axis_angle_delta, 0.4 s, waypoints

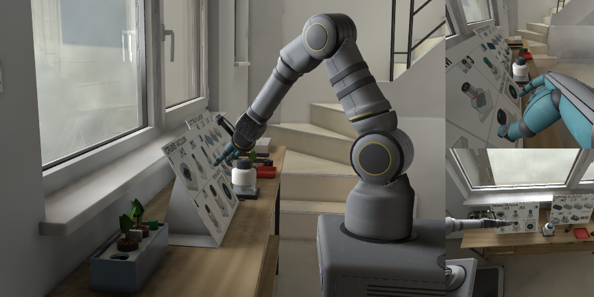R 433 -363 202, 66 -26 -71, -37 -93 0, 38, tips 13 4 104, 13 74 105, 5 36 62. Base. Camera 227 985 487, 15 -97 -18, -99 -15 0

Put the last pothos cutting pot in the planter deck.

position: 0.0 0.0 0.0; rotation: 0.97 0.02 0.24 0.1; thumb: 0.0 0.0 0.0; index: 0.0 0.0 0.0; middle: 0.0 0.0 0.0
base: -1.5 -10.0 0.0
